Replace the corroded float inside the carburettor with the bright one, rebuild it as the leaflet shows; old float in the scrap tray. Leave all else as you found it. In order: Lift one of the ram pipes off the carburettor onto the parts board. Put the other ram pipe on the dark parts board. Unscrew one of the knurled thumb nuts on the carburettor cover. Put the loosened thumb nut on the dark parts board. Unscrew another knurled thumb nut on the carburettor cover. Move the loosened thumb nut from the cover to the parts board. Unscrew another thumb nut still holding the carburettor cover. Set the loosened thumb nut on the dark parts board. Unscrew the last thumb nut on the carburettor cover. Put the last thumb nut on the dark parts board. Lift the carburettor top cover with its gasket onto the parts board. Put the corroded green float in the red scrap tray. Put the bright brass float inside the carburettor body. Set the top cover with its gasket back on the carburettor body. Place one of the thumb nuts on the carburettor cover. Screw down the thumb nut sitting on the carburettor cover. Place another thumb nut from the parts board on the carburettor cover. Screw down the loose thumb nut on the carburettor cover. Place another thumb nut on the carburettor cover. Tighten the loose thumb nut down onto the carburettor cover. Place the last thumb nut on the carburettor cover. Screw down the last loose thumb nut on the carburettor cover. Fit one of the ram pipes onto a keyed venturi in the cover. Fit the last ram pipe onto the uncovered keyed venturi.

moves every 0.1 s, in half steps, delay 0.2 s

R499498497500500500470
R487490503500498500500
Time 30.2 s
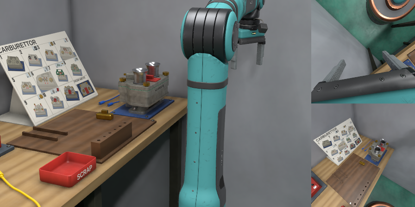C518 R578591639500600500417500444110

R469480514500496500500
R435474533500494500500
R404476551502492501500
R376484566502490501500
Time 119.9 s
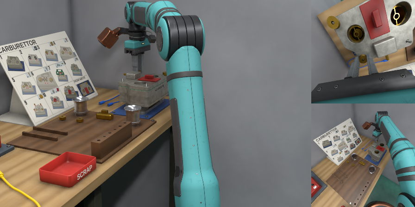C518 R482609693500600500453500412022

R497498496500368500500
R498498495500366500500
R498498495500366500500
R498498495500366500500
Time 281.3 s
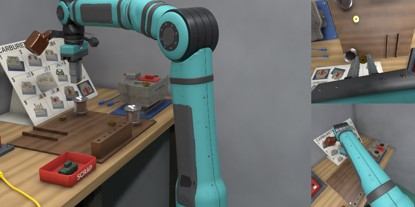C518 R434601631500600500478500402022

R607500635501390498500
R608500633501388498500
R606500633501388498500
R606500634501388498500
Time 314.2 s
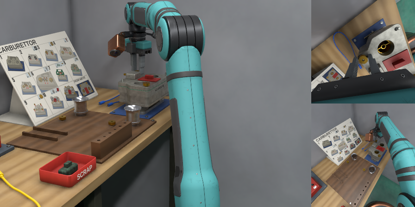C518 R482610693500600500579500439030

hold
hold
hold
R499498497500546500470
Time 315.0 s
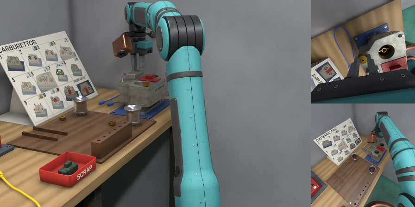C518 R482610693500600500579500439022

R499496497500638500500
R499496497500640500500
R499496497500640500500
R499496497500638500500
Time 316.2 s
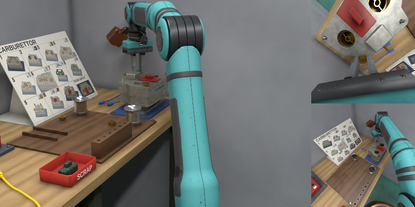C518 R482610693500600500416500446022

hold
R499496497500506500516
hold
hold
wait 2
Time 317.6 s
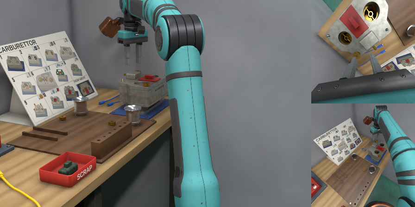C518 R476598687500600500424500435038

R379492384500440500500
R379496384500440500500
R377498384500442500500
R379498384497442501500
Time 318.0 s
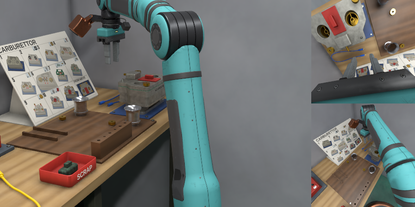C518 R456595669500600501451501413038

R379504384497442501500
R381518388497440501500
R388542393499440502500
R406580409499440502500
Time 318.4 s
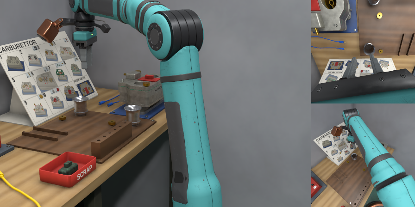C518 R436595649500600500484500401038

R426612428499442502500
R452634452499444502500
R472636471499448502500
R487616485500458500500
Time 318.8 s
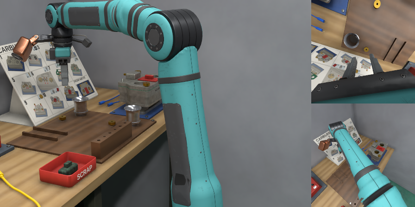C518 R420608635500600501519501402038

R496586494500470500500
R499550497
hold
hold
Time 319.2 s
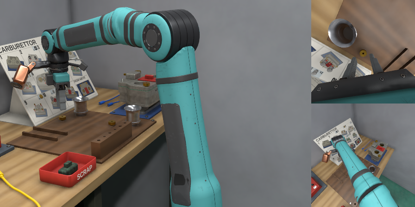C518 R418628632500600501542500409038

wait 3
R503498499
R504498500
hold
hold
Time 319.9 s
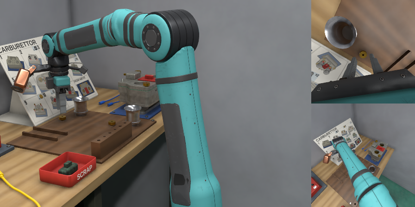C518 R418629632500600500543500410038

R502496501
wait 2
R501510498
R501524498
R501536498
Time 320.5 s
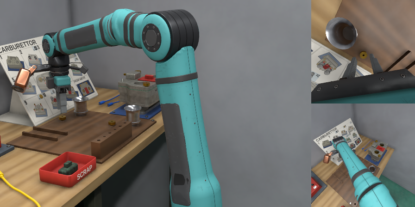C518 R418629632500600500543500410038

R503538499
R503528499
R503516499
hold
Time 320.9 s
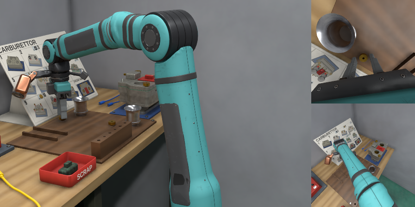C518 R418635632500600500543500410038

hold
hold
R501498498500498500462
hold
hold
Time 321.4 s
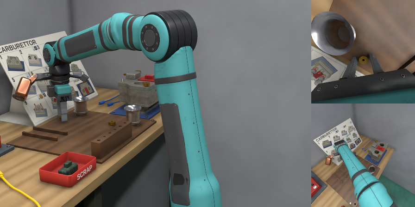C518 R418637632500600500543500410038

hold
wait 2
R503474499500494500500
R504446500500484500500
R508406502499468502500
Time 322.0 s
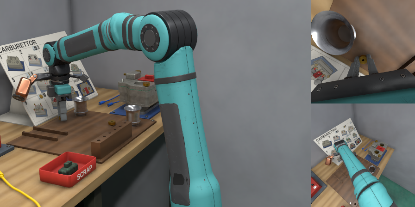C518 R418637632500600500544500410022

R516380508500454500500
R531366518500442500500
R550366529500436500500
R576386544498436499500
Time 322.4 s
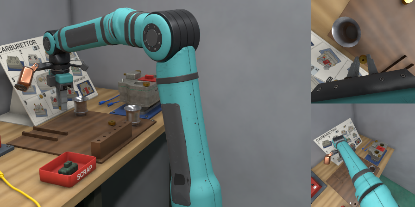C518 R419625633500600500557500418022

R599414558498436499500
R618450569501436498500
R627476573501434498500
R632492576501434498500
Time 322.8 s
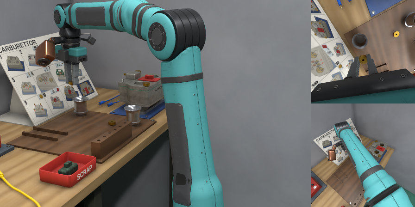C518 R429605639499600500583500445022

R632498576501436498500
R629502577501438498500
R621506571501442498500
R595518556501454498500
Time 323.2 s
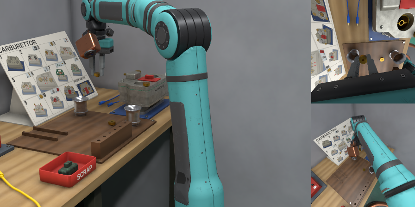C518 R450602652499600499598501481022

R565526536501468498500
R533524519
R514514507501492498500
hold
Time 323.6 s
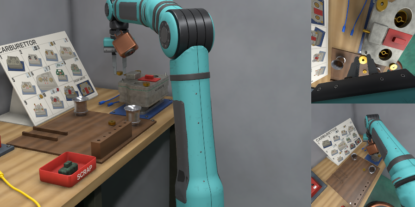C518 R468604663499600499600501510022

hold
hold
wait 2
R498496495
hold
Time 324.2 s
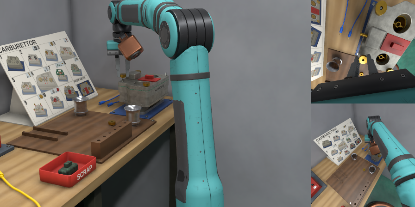C518 R469606664500600499599500513022

hold
R499498497
hold
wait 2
R499500497502504501500
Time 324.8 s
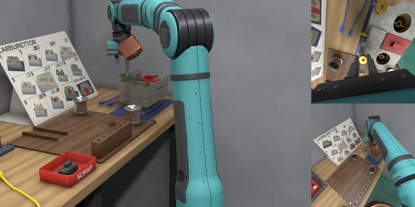C518 R469606663500600499599500513022

R501504498503516499500
R501508498503530499500
R501508498500542500500
R499508497500544500500
R499504497499532502500
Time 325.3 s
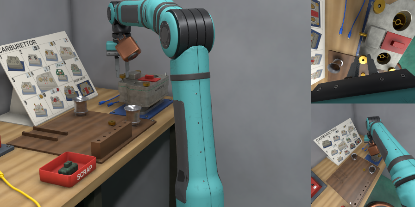C518 R469607664500600501600500506022

hold
hold
R501496498500500500500
hold
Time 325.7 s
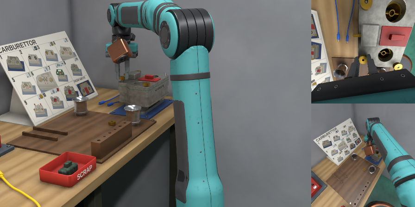C518 R469608664500600500599500486022

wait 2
R499502497
R499506497500508500500
R499506497500546500500
R499502497500588500500
R499500497500622500500
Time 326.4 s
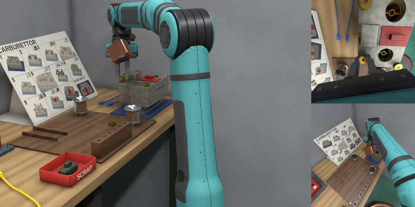C518 R469609664500600500599500485022

R499500497500634500500
R499500497500638500500
R499500497500638500500
R499500497500638500500
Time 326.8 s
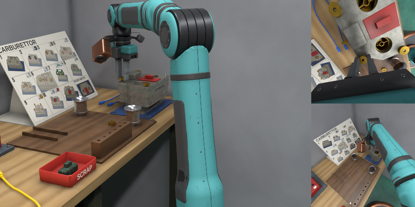C518 R469609664500600500573500432022

R499500497500638500500
R499500497500638500500
R499500497500638500500
R499500497502638501500
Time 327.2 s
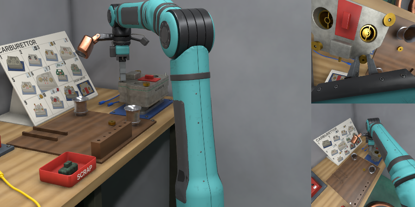C518 R469609663500600500502500400022

R498500499502638501500
R498500499502638501500
R498500499500638500500
R498500499502638501500
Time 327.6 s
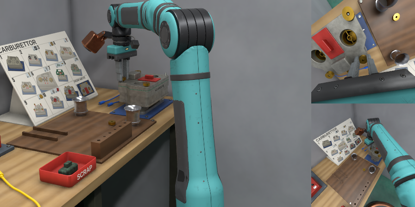C518 R469609663500600500429500430022

R498500499502638501500
R500500500502638501500
R500500500502638501500
R500500500500638500500
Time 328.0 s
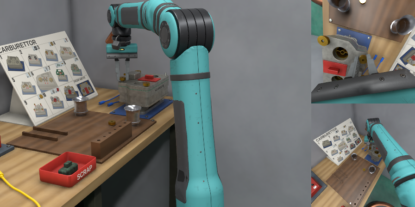C518 R469609663500600500400500503022

R500500500500638500500
R501500498500638500500
R501500498500638500500
R501500498500638500500
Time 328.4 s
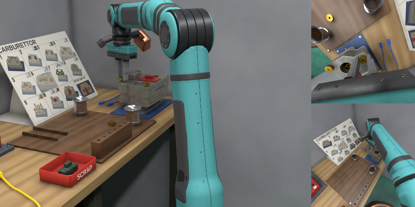C518 R469609663500600500433500574022

R501500498500638500500
R501500498500638500500
R501500498500638500500
R501500498500636500500
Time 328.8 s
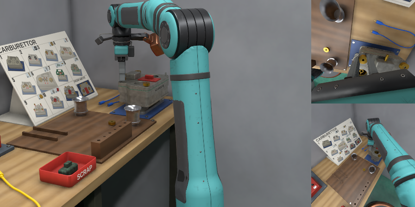C518 R469609663500600500507500600022

R501500498500606500500
R501500498500560500510
R502500496500492500508
R501500498500430500500
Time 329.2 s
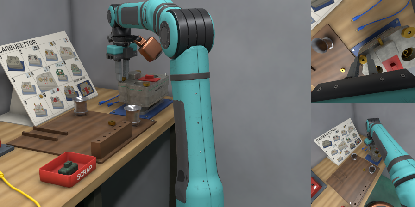C518 R469609664500600500575500566022

R499498497500388500500
R499498497500368500500
R499498497501364498500
R502496496503362499500
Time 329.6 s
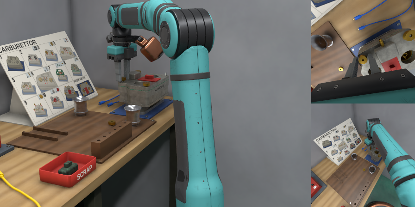C518 R469610664500600500557500582030

R501496498502364501500
R501496498502364501500
R501498498500364500500
R499498497501362498500
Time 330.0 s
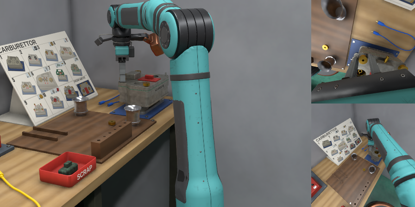C518 R469610663500600500481500598030

R499498497500362500500
R499496497502364501500
R501498498502364501500
R502496496502364501500
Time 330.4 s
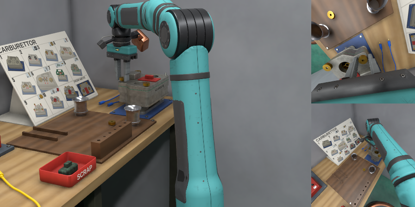C518 R469610663501600500416501554030

R501498498500364500500
R501498498500364500500
R501498498500364500500
R501498498500364500500
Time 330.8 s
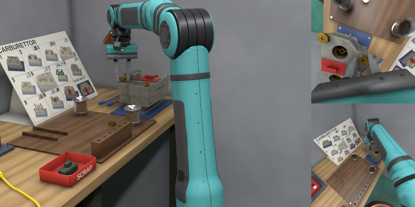C518 R469610663500600500403500477030

R501496498500364500500
R499498497500364500500
R499498497497364501500
R499498497498364499500
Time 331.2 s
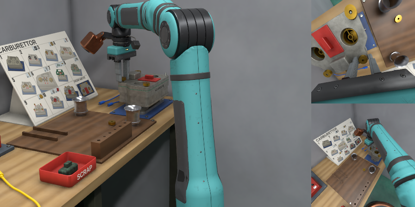C518 R469610664500600501449501414030

R501498498498364499500
R501498498500362500500
R501496498500362500500
R501496498500364500500
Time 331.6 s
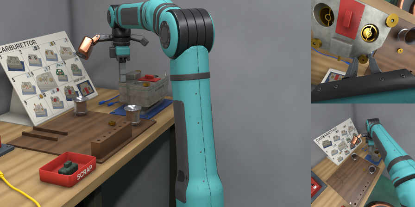C518 R469610664500600500527500404030

R499498497498364499500
R499498497498384499500
R499498497498426499500
hold
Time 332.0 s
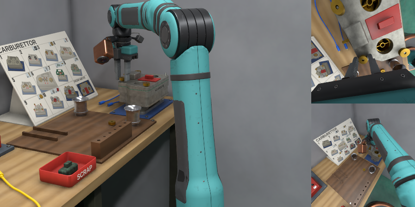C518 R469610663500600501588501453030

R501496498501492498500
hold
hold
R501498498500546500470
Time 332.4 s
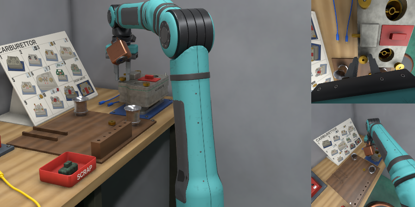C518 R469610663500600500599500484030

R501498498500590500500
R499498497502626501500
R499498497502634501500
R499498497502636501500
